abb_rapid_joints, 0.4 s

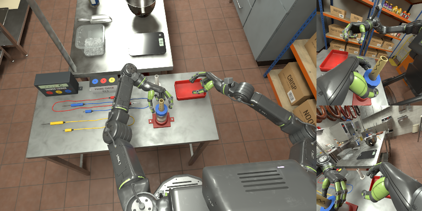R joints 53 42 -55 106 -122 41 -104, 544 -35 185, 1 83 -56, 100 -1 1, 45, tips 15 17 124, 24 77 126, 6 77 125, -10 40 66, -22 39 59. L joints 66 20 -50 42 113 -111 -33, 468 124 140, -81 -15 -57, -18 98 0, 68, tips 15 -6 124, 24 -88 126, 6 -89 126, -10 -40 66, -22 -39 59. Torso joints 453. Base. Camera 66 168 995, 44 -3 -90, -10 -99 -1
T_ROB_R: MoveAbsJ [52.6,41.7,-55.0,105.7,-122.2,40.6,-104.5], vmax, fine, tool0;
T_ROB_R: g_MoveTo 45.3;
T_ROB_R: Set_thumb [15.1,16.5,124.4];
T_ROB_R: Set_index [23.6,76.7,125.8];
T_ROB_R: Set_middle [6.1,77.0,125.3];
T_ROB_R: Set_ring [-9.8,40.1,65.9];
T_ROB_R: Set_little [-21.5,39.2,59.4];
T_ROB_L: MoveAbsJ [65.5,19.5,-50.3,41.7,113.2,-111.5,-32.9], vmax, fine, tool0;
T_ROB_L: g_MoveTo 67.6;
T_ROB_L: Set_thumb [14.7,-5.8,124.4];
T_ROB_L: Set_index [23.9,-88.1,125.5];
T_ROB_L: Set_middle [6.3,-88.6,125.8];
T_ROB_L: Set_ring [-9.7,-40.1,65.6];
T_ROB_L: Set_little [-21.6,-39.3,59.3];
Set_torso [453.1];
Set_base [0.0,0.0,0.0];

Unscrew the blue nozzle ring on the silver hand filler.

T_ROB_R: MoveAbsJ [52.7,41.7,-55.0,105.6,-122.1,40.5,-104.6], vmax, fine, tool0;
T_ROB_R: g_MoveTo 45.2;
T_ROB_R: Set_thumb [15.3,16.8,124.5];
T_ROB_R: Set_index [23.6,76.8,125.8];
T_ROB_R: Set_middle [6.0,77.2,125.4];
T_ROB_R: Set_ring [-9.8,40.5,65.9];
T_ROB_R: Set_little [-21.2,39.6,59.3];
T_ROB_L: MoveAbsJ [65.9,19.0,-50.7,40.7,112.7,-112.1,-33.5], vmax, fine, tool0;
T_ROB_L: Set_thumb [14.6,-6.1,124.4];
T_ROB_L: Set_index [23.9,-88.6,125.6];
T_ROB_L: Set_middle [6.3,-88.5,125.8];
T_ROB_L: Set_ring [-9.7,-40.2,65.7];
T_ROB_L: Set_little [-21.4,-39.3,59.3];
Set_base [-0.2,0.0,0.0];
